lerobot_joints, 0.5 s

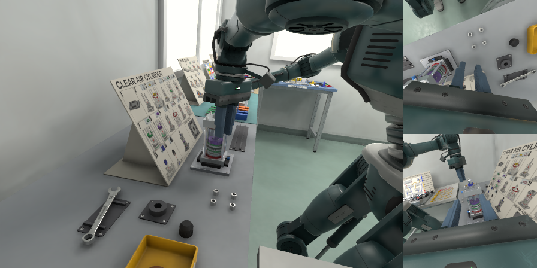R joints 29 68 -51 86 -12 70 -111, 424 -256 967, 12 99 -1, 99 -12 0, 40. L joints 95 30 -100 108 91 -81 43, 415 86 951, 1 0 -100, 56 83 1, 21. Torso joints 410. Base. Camera 376 608 1143, 16 -92 -37, -98 -20 7
{"right_j1.pos": 28.7, "right_j2.pos": 68.2, "right_j3.pos": -50.5, "right_j4.pos": 86.3, "right_j5.pos": -11.8, "right_j6.pos": 70.4, "right_j7.pos": -111.1, "right_grip.pos": 37, "left_j1.pos": 94.7, "left_j2.pos": 30.5, "left_j3.pos": -100.5, "left_j4.pos": 107.8, "left_j5.pos": 91.0, "left_j6.pos": -81.2, "left_j7.pos": 42.9, "left_grip.pos": 19, "t1.pos": 410.4, "forward.pos": 0.0, "left.pos": 0.0, "turn_left.pos": 0.0}

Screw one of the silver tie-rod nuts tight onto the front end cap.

{"right_j1.pos": 28.8, "right_j2.pos": 68.4, "right_j3.pos": -50.5, "right_j4.pos": 86.5, "right_j5.pos": -11.7, "right_j6.pos": 70.3, "right_j7.pos": -110.9, "right_grip.pos": 37, "left_j1.pos": 86.4, "left_j2.pos": 31.4, "left_j3.pos": -105.7, "left_j4.pos": 106.1, "left_j5.pos": 81.4, "left_j6.pos": -74.4, "left_j7.pos": 100.0, "left_grip.pos": 19, "t1.pos": 408.4, "forward.pos": 0.0, "left.pos": 0.0, "turn_left.pos": 0.0}
